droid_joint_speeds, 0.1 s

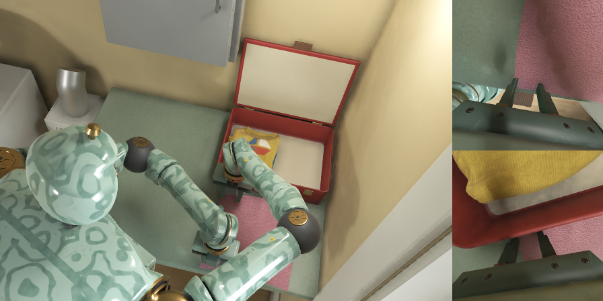R joints 105 21 -110 90 -110 86 20, 520 -90 22, -2 -2 -100, 39 -92 1, 37. L joints 83 -19 -90 84 110 -115 -17, 329 -175 21, -1 0 -100, 39 -92 0, 38. Torso joints 252. Base. Camera -27 -379 1114, 50 30 -81, 61 -79 8

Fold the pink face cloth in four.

[-0.04, 0.00, -0.01, -0.03, -0.01, -0.03, -0.01, 0.66, -0.04, 0.00, -0.02, -0.02, -0.06, 0.03, -0.04, 0.65, 0.000, 0.000, 0.000, 0.00]
